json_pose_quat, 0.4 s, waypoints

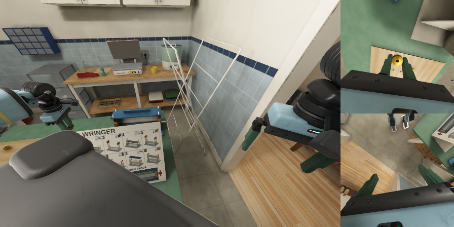R 346 -116 1191, 0 0 -100, 0 100 0, 110. L 225 675 1013, -2 0 -100, -80 -60 1, 27. Base. Head 27 40. Camera 107 39 1439, 68 35 -64, 45 -89 0
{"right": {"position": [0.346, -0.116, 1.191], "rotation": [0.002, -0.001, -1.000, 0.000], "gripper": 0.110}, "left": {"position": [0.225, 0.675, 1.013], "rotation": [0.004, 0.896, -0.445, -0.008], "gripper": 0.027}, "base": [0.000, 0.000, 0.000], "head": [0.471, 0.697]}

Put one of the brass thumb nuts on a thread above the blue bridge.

{"right": {"position": [0.346, -0.116, 1.193], "rotation": [0.000, -0.001, -1.000, 0.000]}, "left": {"position": [0.358, 0.599, 1.028], "rotation": [0.000, 0.891, -0.453, -0.007], "gripper": 0.016}}
